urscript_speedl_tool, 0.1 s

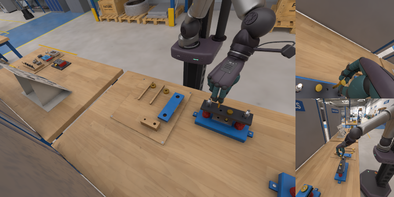R 198 403 332, 0 100 0, -79 0 -62, 8, tips 15 35 124, 24 58 126, 7 59 125, -10 42 58, -22 41 53. Base. Camera 575, -13 73 67, 99 17 0

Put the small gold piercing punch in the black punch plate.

speedl(in_tool([0.010, 0.002, 0.007, 0.00, 0.00, 0.00]), a=5)
rq_move(255)
set_thumb([0.000, 0.000, 0.000])
set_index([0.001, -0.011, -0.008])
set_middle([0.000, 0.000, 0.000])
set_ring([0.000, 0.000, 0.000])
set_little([0.000, 0.000, 0.000])
set_base([0.000, 0.000, 0.00])
